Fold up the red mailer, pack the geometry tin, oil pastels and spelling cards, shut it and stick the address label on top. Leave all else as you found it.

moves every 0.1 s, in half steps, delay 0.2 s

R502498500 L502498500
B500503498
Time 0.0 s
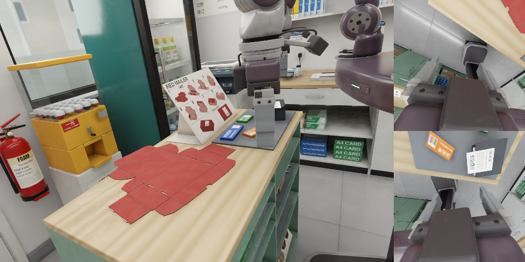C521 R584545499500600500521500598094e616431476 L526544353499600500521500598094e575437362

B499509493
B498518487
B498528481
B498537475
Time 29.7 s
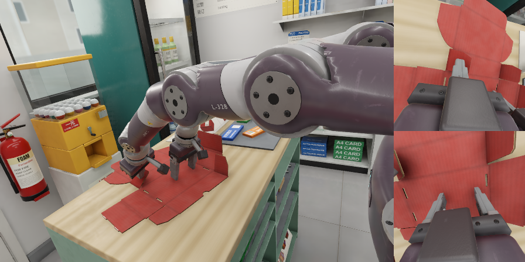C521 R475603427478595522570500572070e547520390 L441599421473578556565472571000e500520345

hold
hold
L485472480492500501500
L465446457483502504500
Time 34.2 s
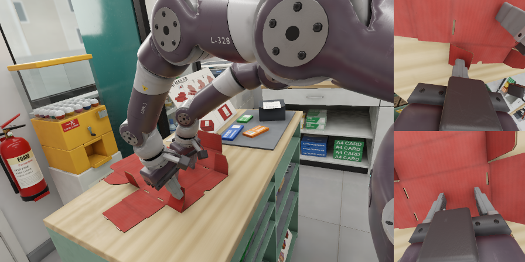C521 R475603427477595522570500572069e547520390 L476599387521596520567471568000e501495340

hold
hold
hold
hold
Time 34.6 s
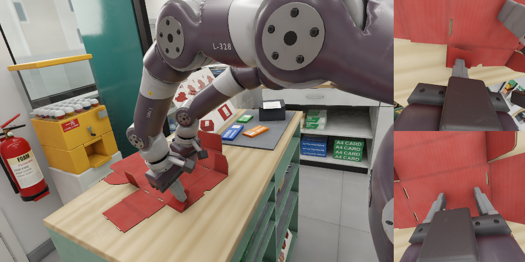C521 R475603427477595522570500572069e547520390 L478601388519596519567473569000e502497341

L500502500
hold
hold
hold
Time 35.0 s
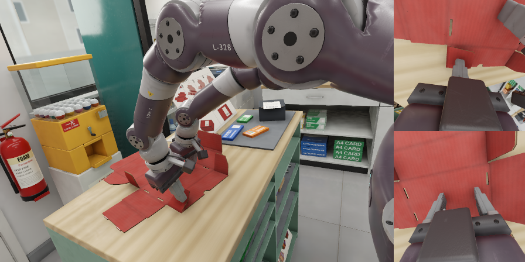C521 R475603427477595522570500572069e547520390 L478602388519596519567473569000e502497342

L483470480496500503500
L461446458491500509500
L445450440484500516500
L432468432479500521500
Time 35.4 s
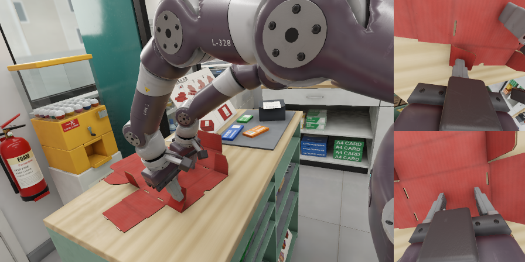C521 R475603427477595522570500572069e547520389 L474598386517597518568475569000e501495341

L414488448485498522500
L399502472495498522500
L391514485501500520500
L388516493506500519500
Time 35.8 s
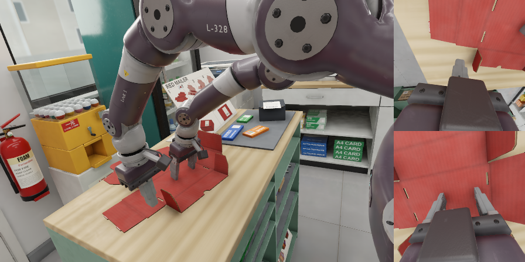C521 R475603427477595522570500572069e547520390 L458593375504600508569492571000e499490335

L388518495508500519500
L394520496510498519500
L427534500508498515500
L465548505506500513500
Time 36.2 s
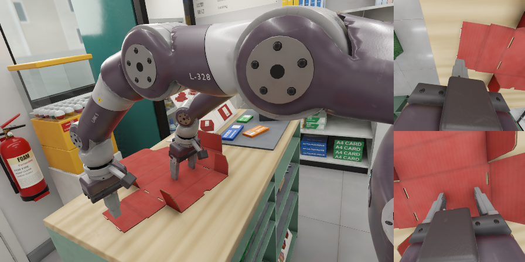C521 R475603427477595522570500572069e547520390 L434597373491599512570498571000e491503332

L489540505
L500522502
L502510500502500502500
L502508500502500502500
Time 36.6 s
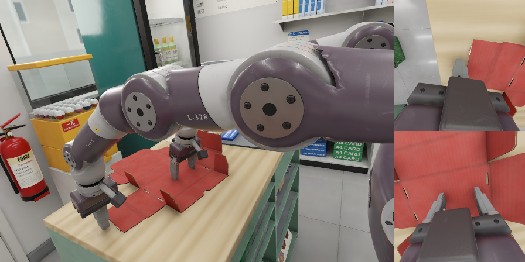C521 R475603427477595522570500572069e547520390 L427605374485598515570500571000e488517331

hold
hold
L507504505
L511502510
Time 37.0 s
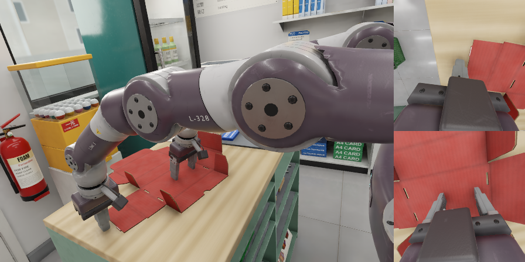C521 R475603427477595522570500572069e547520390 L427606374484597516570500571000e488517331

L516500514498500498500
L516500514
L513500510
L509498505
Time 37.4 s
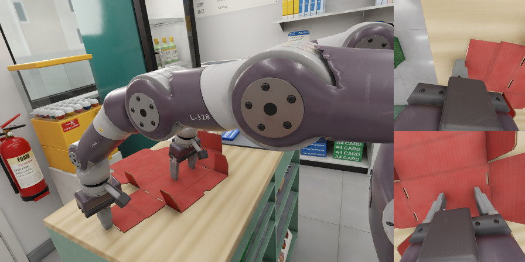C521 R475603427477595522570500572070e547520390 L428606376484598515570500572000e489517332

L508496503498500498500
L508490503
L507484505503500496500
L509478505509500493500
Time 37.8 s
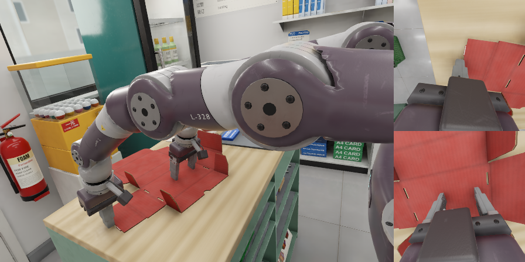C521 R475603427478595522570500572069e547520390 L429605376485598514570501572000e489517333

L511472508520500485500
L517466512531498478500
L523458521540498475500
L533454529544498476500
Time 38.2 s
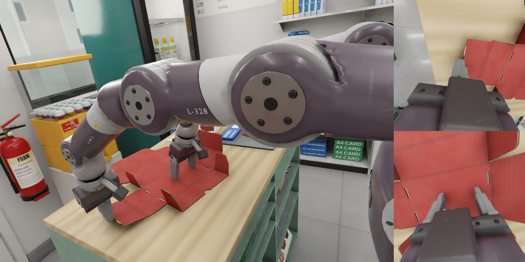C521 R475603427477595521570500572069e547520390 L430601377492597524569488571000e488515331

L540462536544496476500
L541476538539494479500
L529508526526496485500
L517540512513500492500
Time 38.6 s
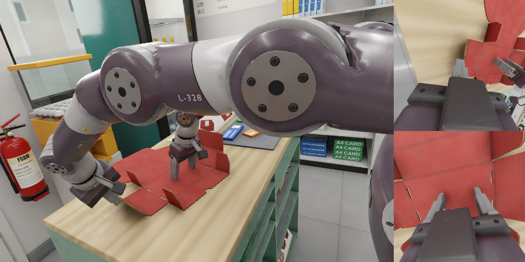C521 R475603427477595521569500572070e547520390 L436592383506585552562456564000e486508325

L511554508
L507540505
L513508510498500500500
L518476517494502499500
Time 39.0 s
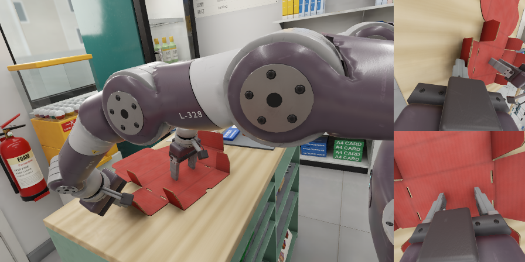C521 R476603427478595521570500572070e547520390 L439599386510579560559447560000e485514324

L523458523490504501500
L533458529483504504500
L540464536473506508500
L545474540462506513500
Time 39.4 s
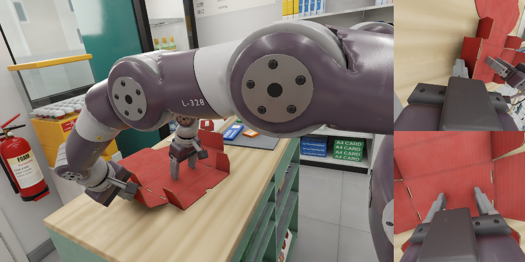C521 R476603427478595522570500572070e547520390 L442594390511582556560450562000e487511327

L545486542459504519500
L545496544459504523500
L543506542462502527500
L534510535470500528500
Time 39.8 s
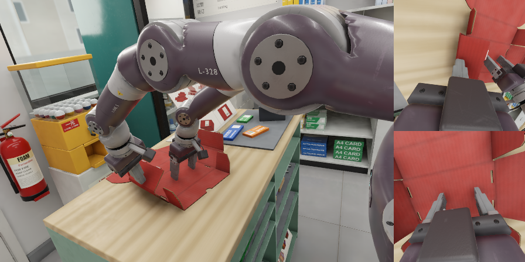C521 R476603427478595522570500572070e547520390 L451588399503595532567474569000e495503337

L507500505490498513500
L477490475507498495500
L459482456520500483500
L460478454527500481500
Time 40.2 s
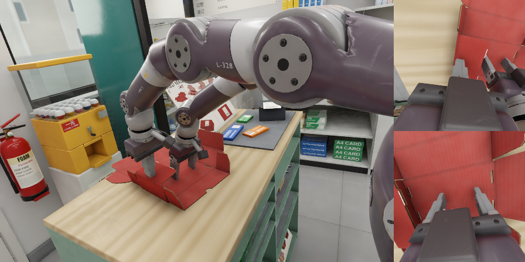C521 R476603427477595521570500572070e546520389 L455588403492598518569492572000e503502346

L475484473518500488500
L491492491
hold
hold
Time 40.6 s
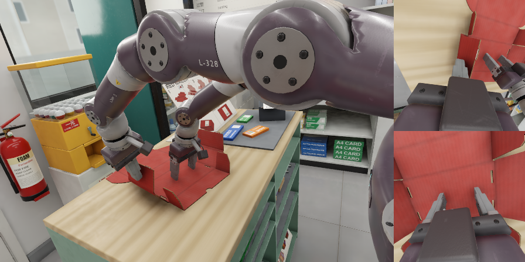C521 R476603427478595522570500572070e547520390 L448584396502595532568475569000e496500337

L498496451502500500510
L502494407506500499516
L534496410520496503500
L570502433531492510507
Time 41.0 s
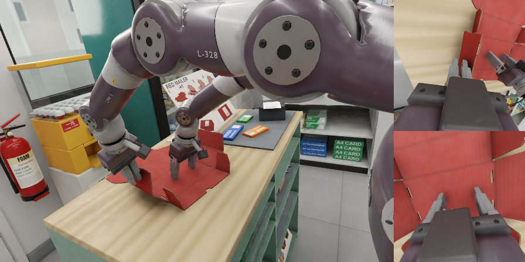C521 R475603427478595521570500572070e547520389 L447584389502594533567475569016e495497335

L576508458534488517500
L565514480532488518500
L556520491530488520505
L552524503531486524500
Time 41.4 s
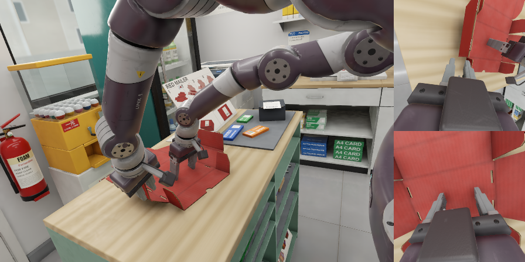C521 R475603427477595522570500572070e547520390 L460585376491585552565466568023e500481323

L555526511533484527500
L545524510527486524500
L524514503514492514500
L510504501505496505500
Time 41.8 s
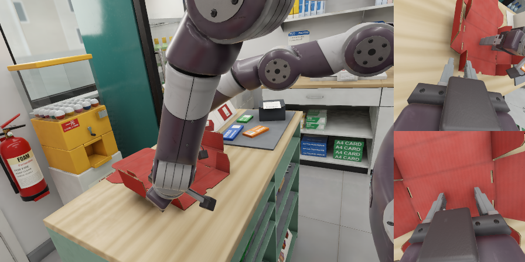C521 R475603427477595522570500572070e547520390 L471590377471568567565462566028e514489317

L504500501
hold
hold
hold
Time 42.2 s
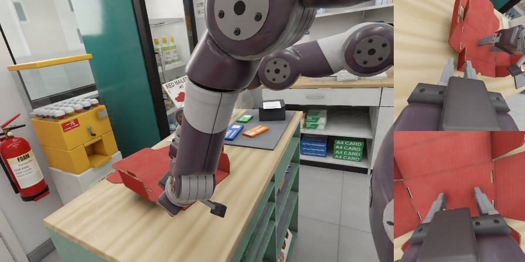C521 R475603427477595522570500572070e547520390 L473592377466564569564462567028e519493316

hold
hold
L504498503
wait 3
L498512514
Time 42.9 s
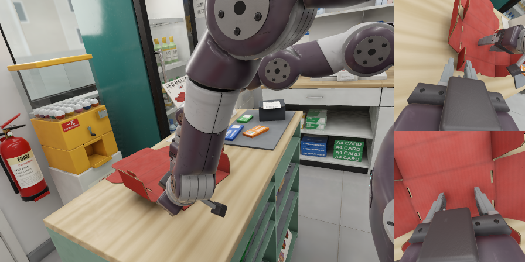C521 R475603427477595522570500572070e547520390 L473592377467564569564462567028e519493316

L496526530500498500500
L495530538500496500500
L495526536500496500494
L497516520
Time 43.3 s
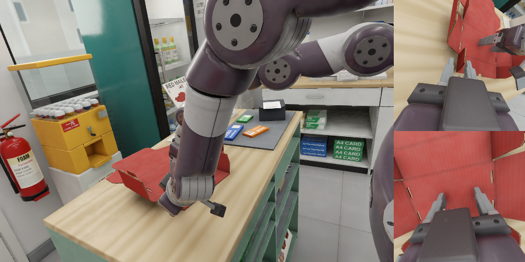C521 R475603427477595522570500572070e547520390 L473595380466565569564462567028e518496319

L499504506500500502485
L498498498
L497496496
L497496494500498500495
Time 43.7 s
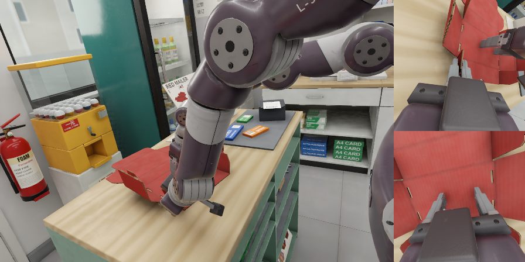C521 R475603427477595521570500572070e547520390 L472599385465565568563463568009e518501322

L497498496
hold
L501496496
hold
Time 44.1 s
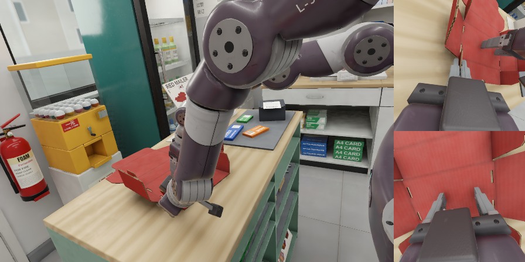C521 R475603427477595521570500572070e547520389 L471599384465565568563463568006e517501322

hold
L499494504486502484500
L497492510472502466500
L492492511467500463500
L490494511472500470500
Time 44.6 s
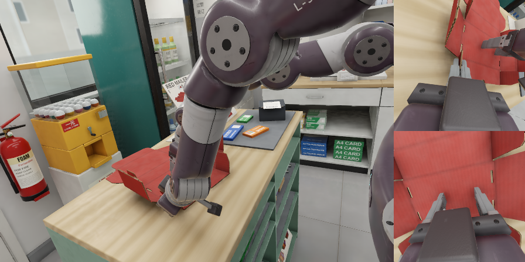C521 R475603427477595522570500572070e547520389 L470599384469569565561462570006e516499323

L492494511475500474500
L495494507477500475500
L495494507475500473500
L491498509472498470500
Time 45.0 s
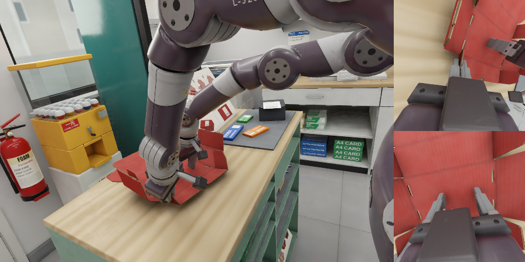C521 R475603427477595522570500571070e547520389 L468597386487587548553465577006e504488333

L487500506468498469500
L483502508469498472500
L476508517478498481500
L471514522489498492518
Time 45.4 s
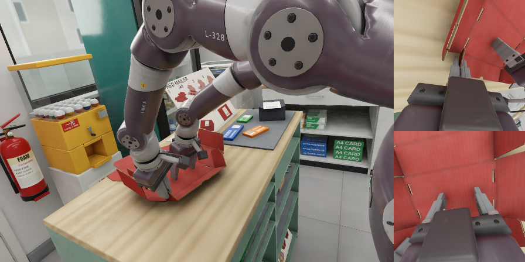C521 R475603427477595522570500571070e547520389 L467596389508595530546470583006e499491338

L482516516
L495512505498498502500
hold
L502494498500500500506
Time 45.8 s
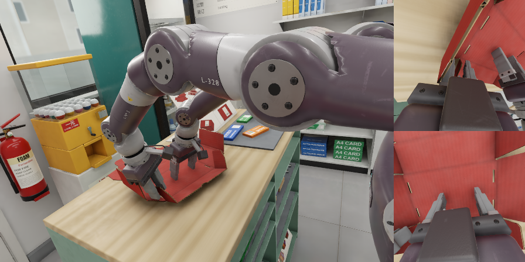C521 R475603427477595522570500572070e547520389 L462598392517596521543474586024e496505341

L500484498
R504500499 L497468494
R504478499 L494446487502500502500
R508454497500492498489 L493438495505502507485
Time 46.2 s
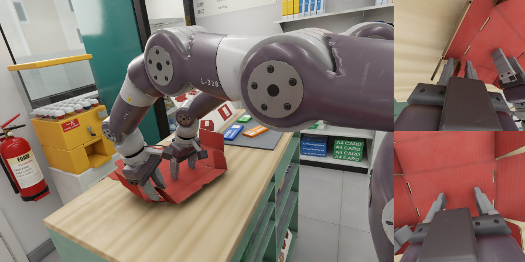C521 R475603427477595522570500572070e547520389 L462597392517596520543474587030e496504340

R527440494503466490500 L491462537508512519500
R548440488505440480483 L489492581508524529475
R556446487505430478500 L489506599510526534500
R552454485509428479497 L488516589510524532500
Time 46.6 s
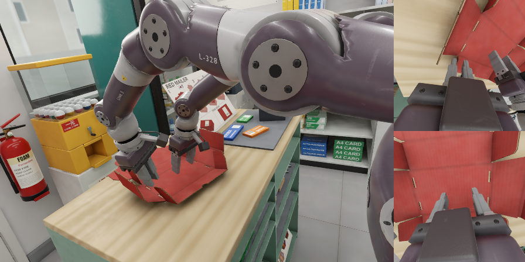C521 R477595426478595520561497579059e547510390 L459587394511597523548474584015e498496340

R550466474515426482500 L492538557507516523500
R548478460522426485500 L497558526506506515500
R545490452528428490500 L501568508507502509500
R543500449529430494500 L502566500505500505500
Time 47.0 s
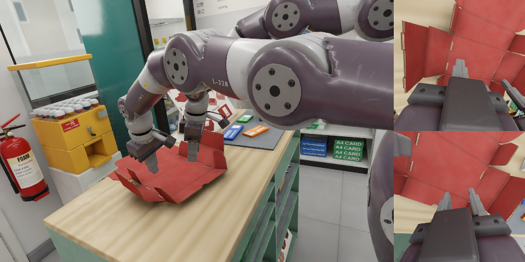C521 R488586423482597517511485598044e552493388 L457591412495596528566482573000e502508347

R543504449529430494500 L502544498
R541508451527432496500 L502524500502500502500
R529518462521444497500 L502512498502500502500
R520526474517460496500 L504510499
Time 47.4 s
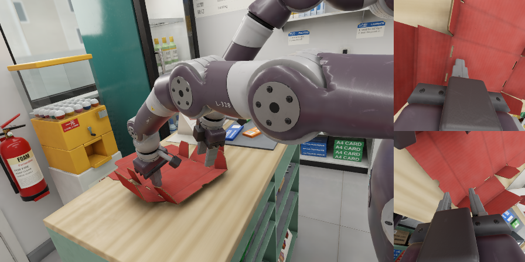C521 R498586413475593527459465584044e557482381 L456604413492595531567483572000e502517348

R510518489510478497500 L504512499
R503508496
R502502500500498500500
R502500500
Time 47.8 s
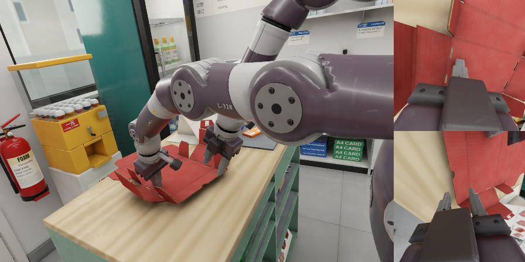C521 R502589407468590530435456561044e560483377 L456605413490594532567483572000e502518348

L504512499
hold
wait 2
R500500500
hold
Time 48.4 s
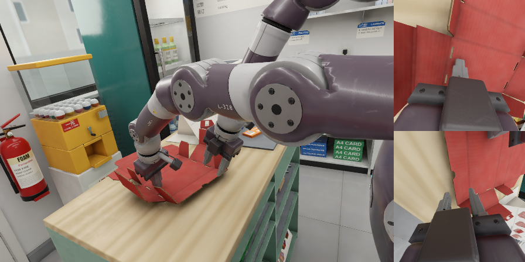C521 R502590407468590530434456561044e560483377 L456605413491594531567483572000e502518348

hold
R500504502500502500500
R499526508500508500500
R496548514500512500500
R492550517500508500500
R488538517
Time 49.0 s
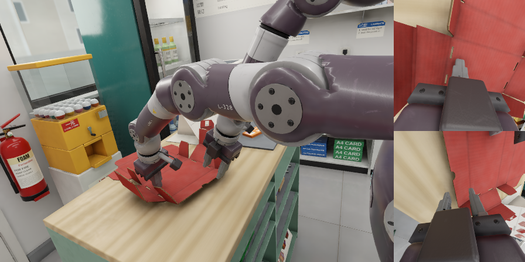C521 R501594408469590531436456563044e559486377 L456605413491594531567483572000e502518348

R488516517
R486496516500502500500
R488484517493502493500
R490478517484500484500
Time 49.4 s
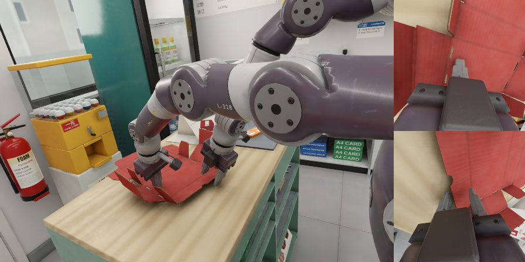C521 R499601411470590532438457565044e556494379 L456605413491595531567483572000e502518348

R487476518481500479497
R486478516477500479500
R482476516474500480500
R478476517474500480500
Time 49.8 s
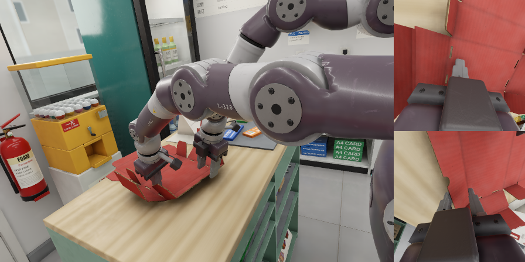C521 R496596415483596521434473570042e551491384 L456605413490594532567483572000e502518348

R482480512482500485500
hold
R500498500
R502498500500500500475
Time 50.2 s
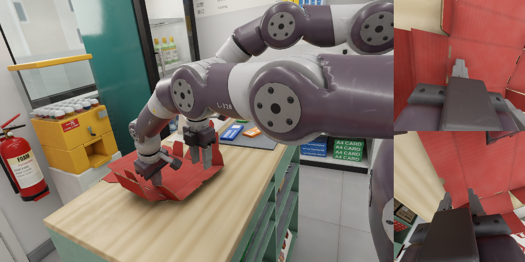C521 R493592418496600505431493572042e549499390 L456605414490594532567483572000e502518348

hold
hold
R500500498
R500500498500500500483
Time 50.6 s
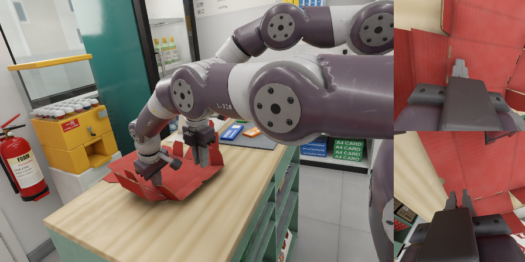C521 R493592418496600505431493572017e549499390 L456605414490594532567483572000e502518348

hold
hold
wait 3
R511500495516498516510
R519502490532496533515
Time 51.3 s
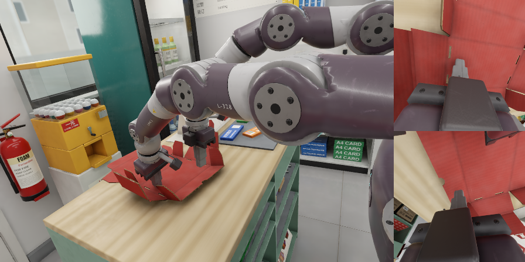C521 R493592418496600505431493572000e549500390 L456605414490594532567482572000e502518348

R522498485530494532500
R516498484523494525500
R512500487519496521500
R512502485517496520508
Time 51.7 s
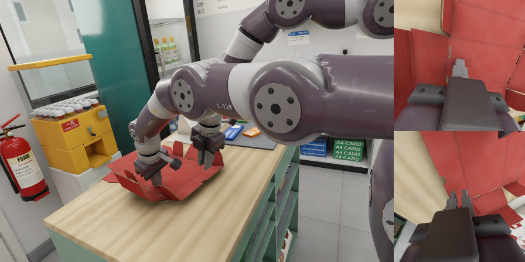C521 R496593416478595521433470567015e552488386 L456605414490594532567482572000e502518348

R514502486519496521500
R518504488519496521500
R520506489520496519505e565548466 Le500510500
R517512492522496519500e559554469 Le500508500
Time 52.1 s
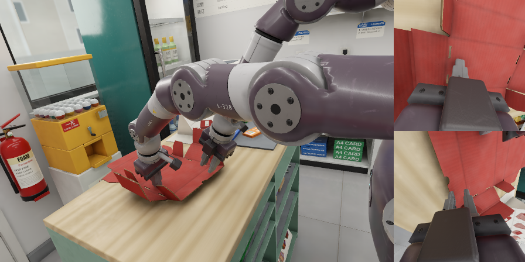C521 R498593414463586534437449559023e560489379 L456605414490594532567482572000e502518348

R510520497521496521500e556568473 Le500508500
R502524502516498518500e532562486 Le500508500
R491530509e498544502 Le500510502
R488526511e481524510
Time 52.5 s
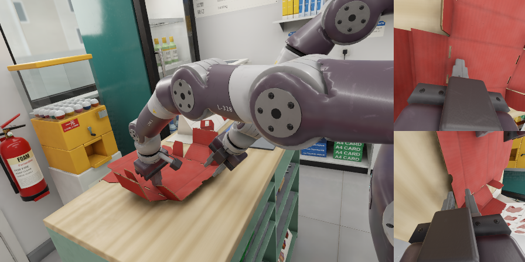C521 R500595413449573545445432548028e573501373 L456605414490594532567483572000e502518348

R495514505
R502504500
hold
R502500500502500500495
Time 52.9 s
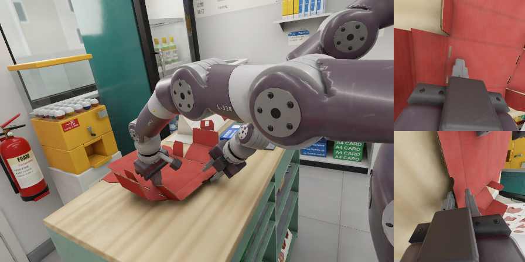C521 R498600415446570547448428546028e572507373 L456605414490594532567482572000e502518348

R500502502503500504500
R499502504509500509495
R497502506511500512500
R495502505511500512495e500522498
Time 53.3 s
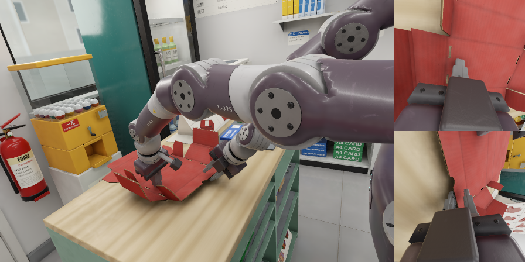C521 R498600415445568548449427545023e573508373 L456605414490594532567483572000e502518348

R493504505507500509500
R491504505503500504487
R495502505e491502507
Re489502507
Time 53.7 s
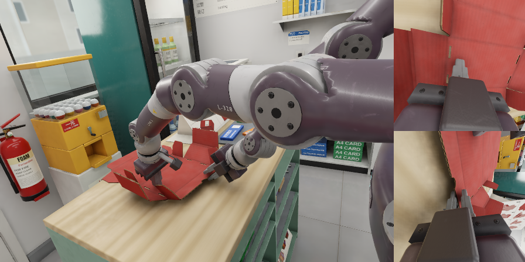C521 R497601416440560552454420540013e574513372 L456605414490594532567483572000e502518348

R502514500
hold
hold
R497502504489498488500e482476512 Le498508500
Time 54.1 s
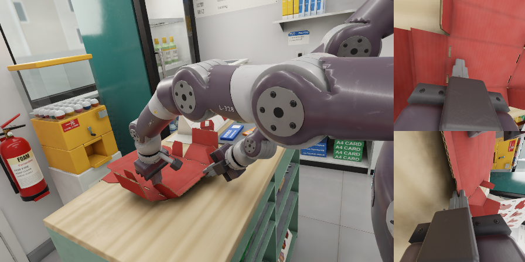C521 R496599417438557554457418537003e573513372 L456605413490594532567483572000e502519348

R493490507484498484500
R493490509481500479500
R493492507479500477500
R491492507477500475500
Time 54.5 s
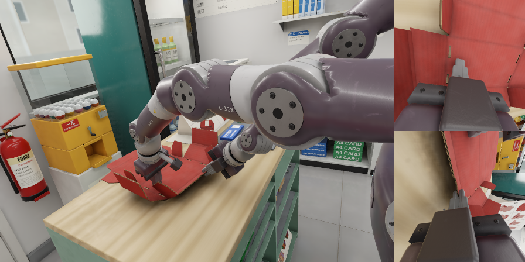C521 R495598418441563551452422541003e571509374 L456605413490594532567483572000e502519348

R491494507477502475500
R491494507481502479500
R493498505486502486500
R493498505487502488500
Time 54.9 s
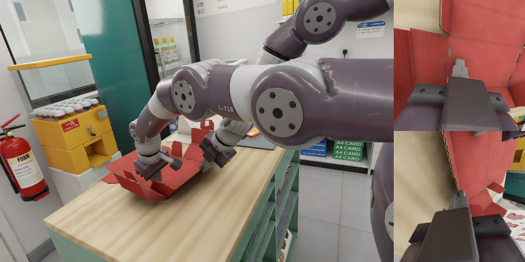C521 R494596419455580539439440551003e560496381 L456605413490594532567483572000e502518348

R493498505487502488500
R495498509489502488500
R497500510490502487500
R497500508488504486500
